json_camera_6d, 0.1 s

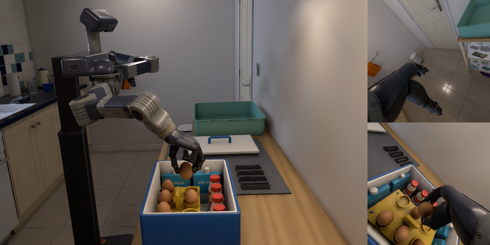R 8 140 994, 4 96 27, 98 -9 18, 35, tips 14 20 124, 24 70 125, 6 69 125, -10 43 56, -22 42 51. L -381 -248 2232, 4 96 26, -58 24 -78, 96, tips 15 12 123, 21 -106 124, 4 -106 125, -13 -107 122, -28 -104 102. Base. Camera 612, -4 -96 -27
{"right": {"position": [0.008, 0.140, 0.994], "rotation": [-0.200, -0.259, 0.945, 0.979, -0.095, 0.181], "gripper": 0.035, "thumb": [0.014, 0.020, 0.124], "index": [0.024, 0.070, 0.125], "middle": [0.006, 0.069, 0.125], "ring": [-0.010, 0.043, 0.056], "little": [-0.022, 0.042, 0.051]}, "left": {"position": [-0.381, -0.248, 2.232], "rotation": [0.810, 0.120, -0.574, -0.585, 0.239, -0.775], "gripper": 0.096, "thumb": [0.015, 0.012, 0.123], "index": [0.021, -0.106, 0.124], "middle": [0.004, -0.106, 0.125], "ring": [-0.013, -0.107, 0.122], "little": [-0.028, -0.104, 0.102]}, "base": [0.000, 0.000, 0.000]}

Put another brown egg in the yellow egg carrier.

{"right": {"position": [0.014, 0.157, 0.968], "rotation": [-0.035, -0.261, 0.965, 0.998, -0.053, 0.022], "gripper": 0.020, "thumb": [0.016, 0.031, 0.122], "index": [0.023, 0.063, 0.124], "middle": [0.006, 0.065, 0.124], "ring": [-0.011, 0.042, 0.056], "little": [-0.021, 0.042, 0.051]}, "left": {"position": [-0.381, -0.248, 2.233], "rotation": [0.810, 0.120, -0.574, -0.585, 0.239, -0.775], "gripper": 0.096, "thumb": [0.015, 0.012, 0.123], "index": [0.021, -0.106, 0.124], "middle": [0.004, -0.106, 0.125], "ring": [-0.013, -0.107, 0.122], "little": [-0.028, -0.104, 0.102]}, "base": [0.000, 0.000, 0.000]}
